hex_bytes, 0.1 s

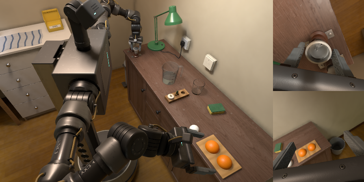R 213 561 261, 91 42 3, 3 1 -100, 110. L -13 911 1380, 0 100 0, -96 0 28, 61. Base. Camera 984, -1 72 69, 100 1 0

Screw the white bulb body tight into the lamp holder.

800800800800800800000800800800800800800821800800800
